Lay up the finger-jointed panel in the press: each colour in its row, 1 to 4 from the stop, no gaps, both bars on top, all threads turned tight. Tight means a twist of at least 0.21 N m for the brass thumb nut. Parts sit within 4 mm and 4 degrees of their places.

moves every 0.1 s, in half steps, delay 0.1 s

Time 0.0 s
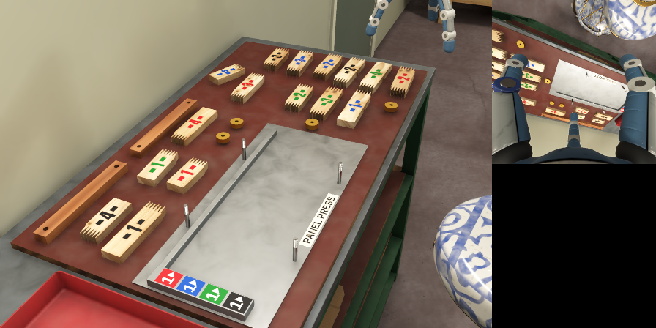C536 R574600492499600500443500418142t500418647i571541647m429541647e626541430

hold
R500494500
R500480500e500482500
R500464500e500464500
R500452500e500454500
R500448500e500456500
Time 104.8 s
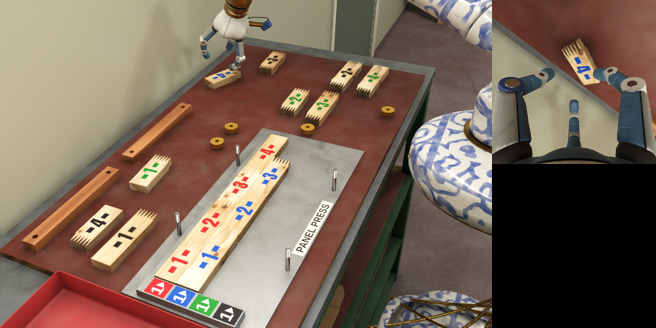C536 R479657597474591531462520410068t500458646i536521646m464521647e568586544

hold
hold
Ri494496500
Ri496498502
Ri490494498
Ri490495497
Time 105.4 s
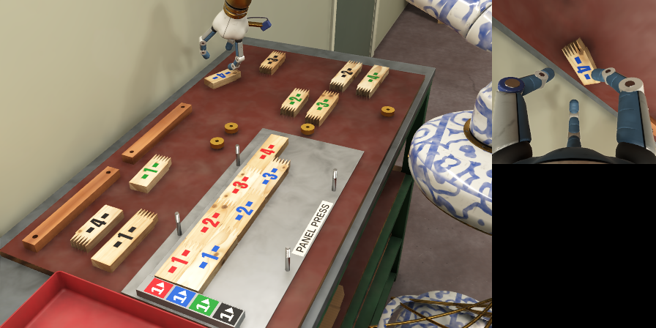C536 R479657597474591532462521410065t500458646i533519647m464521647e568586543

Ri490495497
Ri490495497
Ri491494496
Ri491494496
Ri491495495
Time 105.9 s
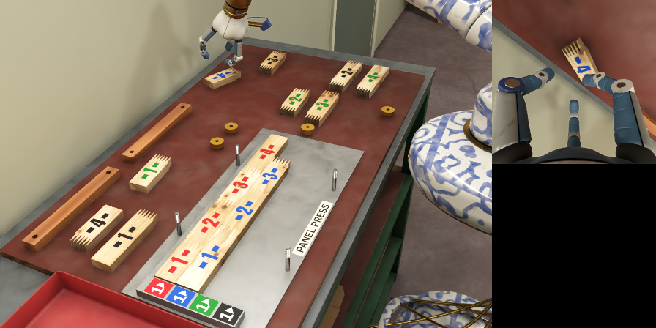C536 R479657597474591532462521410054t500458646i518511643m464521647e568586543

Ri491495495
Ri491495495
Ri492495494
R499504502i493496495
R491524513499500502500i494496495
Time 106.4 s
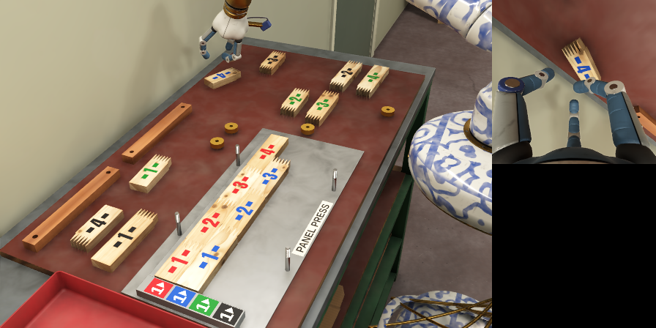C536 R479657597474591532462521410044t500458646i505503635m464521647e568586543

R482548521i494497495
R485562517498500499500i494497494
R494562505500500497500i494497494
R499548502500500497500i494497494
R500536500i495497494
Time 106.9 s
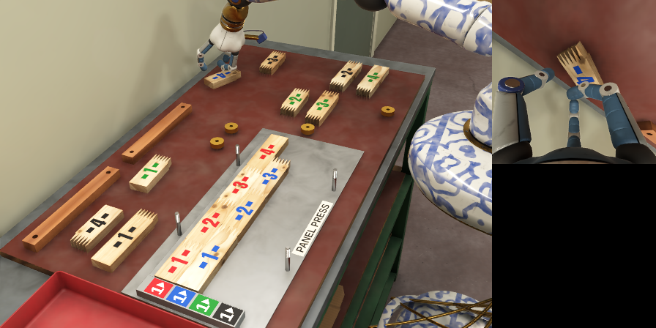C536 R476669600475592530462519409043t500458646i496498627m464521647e563598542

R501520498i495497494
R505506496498500499500i495497494
R512500487494500495500i496497493
R521496475487500491500i496497493
R528492469485500487500i496497493
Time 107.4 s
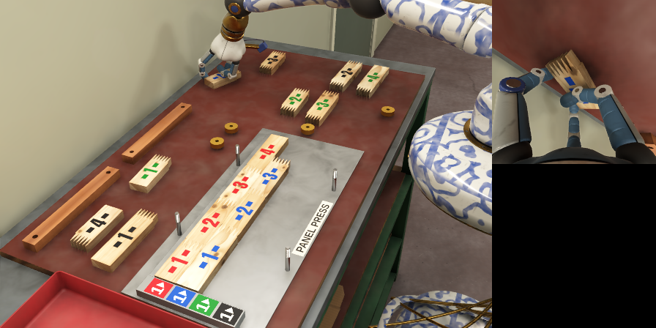C536 R477674598477593528463518409049t500458646i488493617m464521647e562601542

R529496467485500487500i496498493
R526496467485500487500i496498493
R524494471485500489500i496498493e507498508
R512494484490500493500i498499494
R503492500
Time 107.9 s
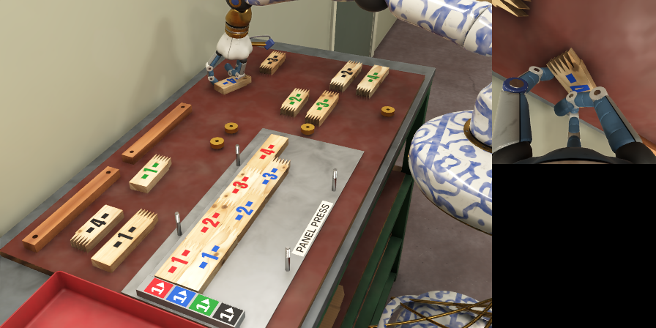C536 R484673591486598517464511407054t500458646i483490607m464521647e564598543

R496478502i500500496
R499464502498496499500i500500497
R502466497501474496500i500500497
R503478492503450492500i500500497
R505482489502430491500i500500497
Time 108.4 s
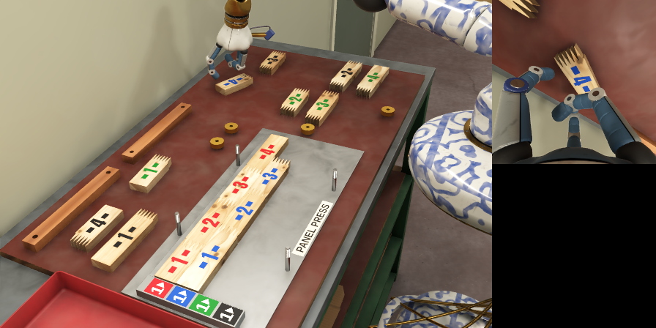C536 R485667589488598513471509405054t500458646i482489600m464521647e563597542

R507480488502420491500i500500497
R509480487502416491500i500500497
R509480487502418491500
R505484489500428493500
R504486491501442496500
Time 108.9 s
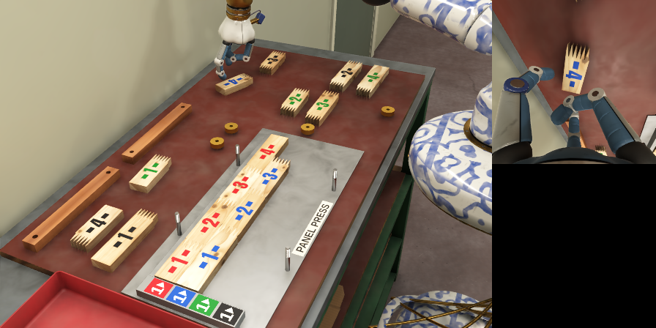C536 R486662586489599508533511406054t500458646i482489596m464521647e565594543

R502492494501466498500
hold
hold
R502504501t500489503i510506522m502499500
R502510501t500472502i550529551m507496499
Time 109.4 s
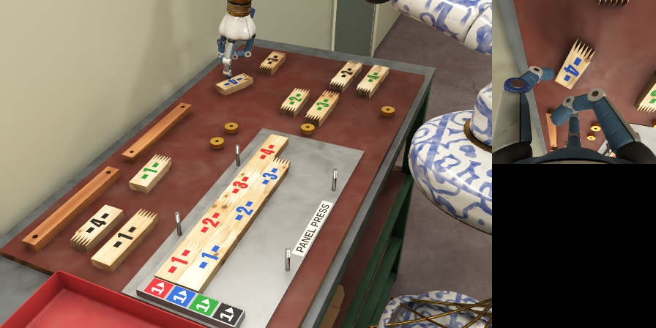C536 R487660585490599505563511423054t500458646i482489596m464521647e565594543

R502512501t500473499i553531546m499500500
R500510500t500489497
R500510500t500498498m496502500
R499510502t500502500
R499510502t500504499
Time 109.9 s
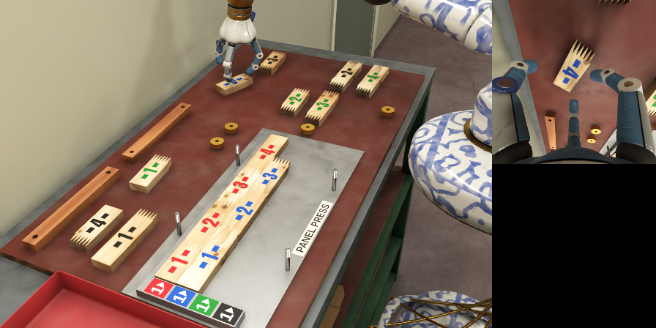C536 R487663585490599505563510423082t500433647i534520647m464521647e565595544

R500510500t500510499
R500512500t500514500
R500512500t500516500
R500518500t500514500
R500524500t500501500i499499500m502499500
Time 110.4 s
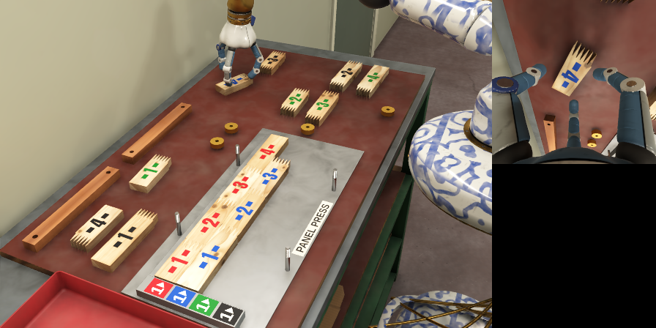C536 R487666585490599505563510423075t500448647i536521647m463521646e565597544

R500528500t500504499i492495498m509495498
R500526500t500503500i501500500m500501500
R500518500t500505500m498502500
R500506500t500503501
Rt500502500
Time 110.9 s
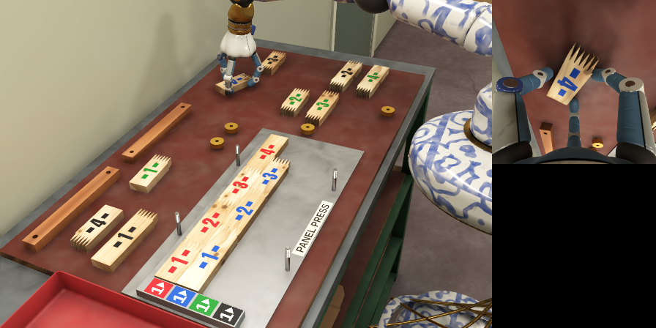C536 R487672585490599505563510423066t500456646i534520646m466520646e565599544

hold
Rt500503500i498499501m502499501
Rt500505500i496498500m504497500
Rm504497500
Rt500505500i495498500m504497500
Rt500502500i496498500m504498500
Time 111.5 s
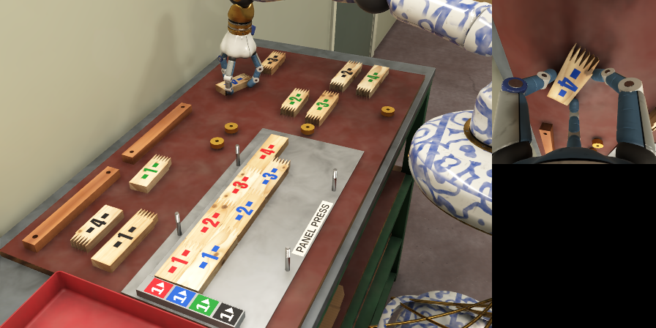C536 R487672585490599505563510423060t500462647i533519647m467519646e565599544

Ri499499500m501499500
Rt500505499i495497499m505497499
Rt500506498i494496498m506496498
R500496500t500507498i493495498m507495498
R500472500
R500444500
R500424500e505472496
R501420498e502472494
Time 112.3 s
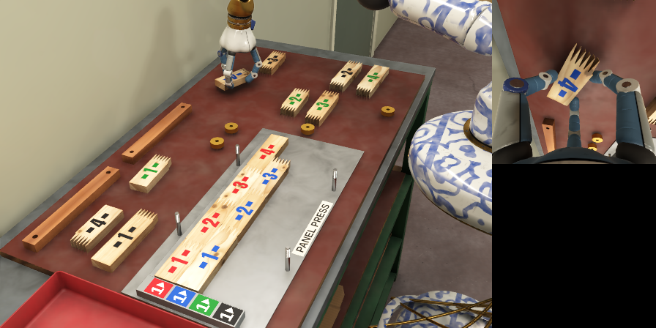C536 R487667585489599505563511423054t500464646i529518646m471518646e565597544

R503448500500500500500
hold
hold
hold
R500500500
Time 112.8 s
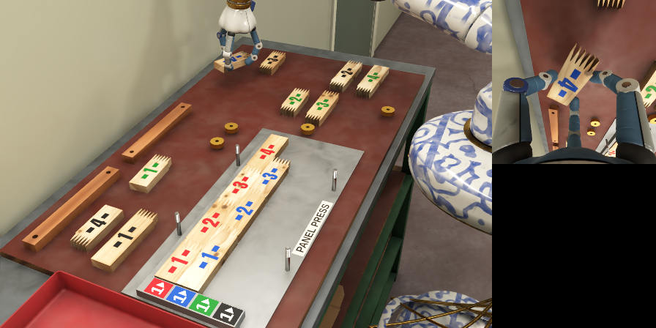C536 R487656585489599505563511423054t500464646i529518646m471518646e566592543

R502498494500506500500
R514498468496532499500
R528498439494562498500
R539498417492582497500
R543498408491590496500
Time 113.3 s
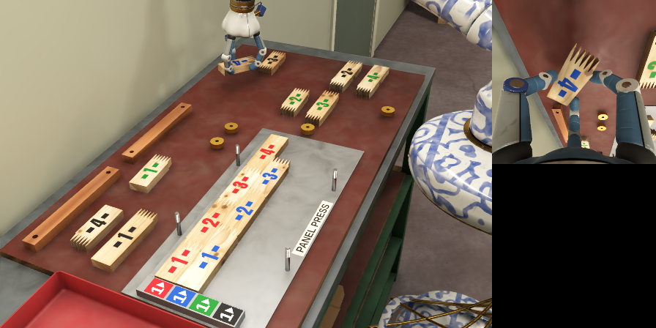C536 R490656579491599505544509411053t500464646i529518646m471518646e571586545

R544498406491592496500
R543496408491592496500e524436481
R541498406494594495500e517442473
R541498406495594494500
R543498405496594495500
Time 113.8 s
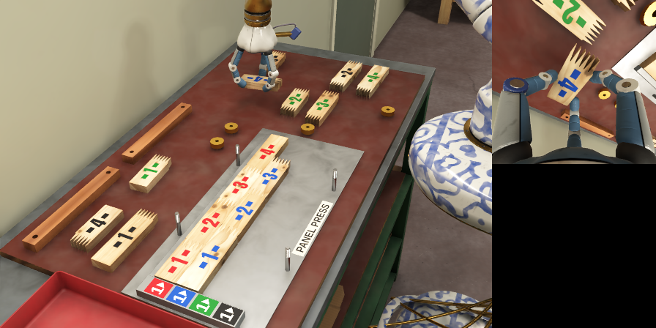C536 R502656553498600504456503410053t500464646i529518646m471518646e579567541

R543496405498594493500
R541496406498594493500
R541498406500592493500
R541498406500592493500e500458446
R540496405503592492500e500462446
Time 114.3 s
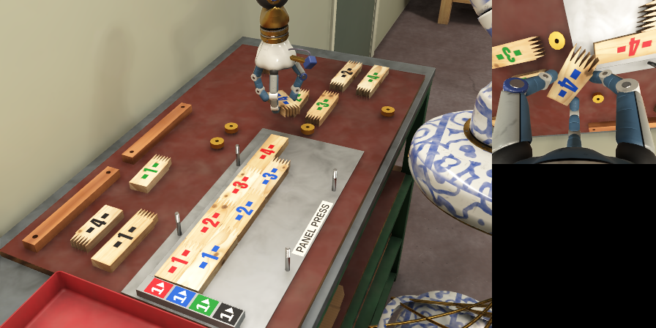C536 R514655528505600502404506473053t500464646i529518646m471518646e580552528

R541498406503592492500
R539504412506588492500
R527530436505564494500
R513558465501536496500
R504564488
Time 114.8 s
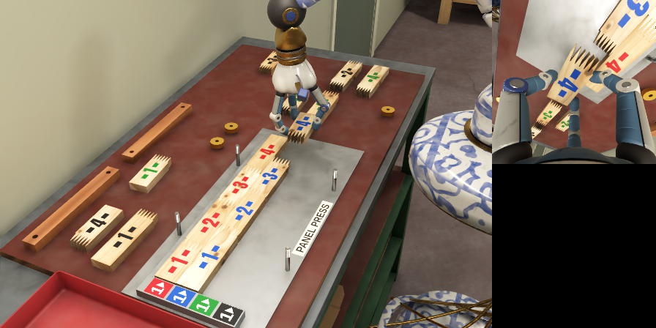C536 R523659508511599500410510541053t500464646i529518646m471518646e579544514

R502552497
R501540498500500500500
R500532500
R500518500
hold
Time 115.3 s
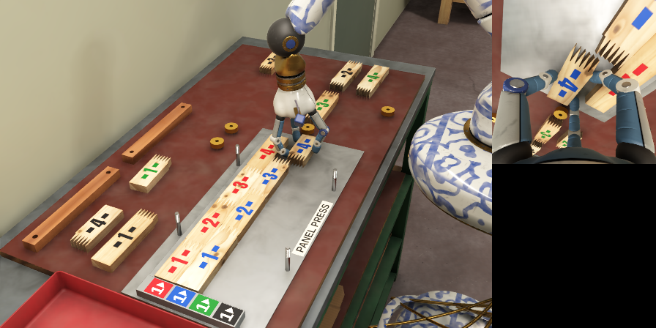C536 R523671507512599499411511545053t500464646i529518646m471518646e572550515

hold
R500500500501500506500t500503499i497498499m502498499
R500498500505500511500t500499500i500499500m500500501
R503496500507500518500i501500500m499501500
R503496500508500523500t500499500i502501500m498501500
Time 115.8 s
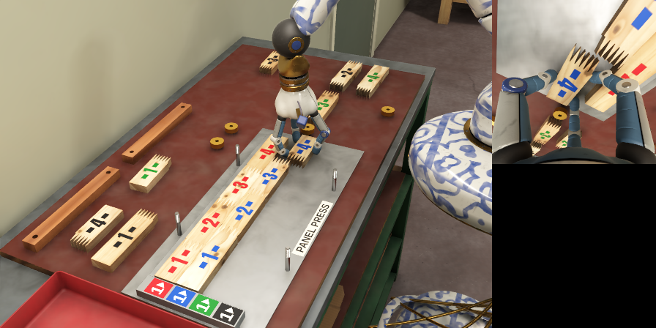C536 R523671507507600501411506545055t500462646i528518646m471518646e573549514

R504494501510500530500t500498500i502501500
R506492499511500533500
R505492496510500530500
R501494498508500523500t500501500i502501500m498501500
R492494504507500518500i503501500
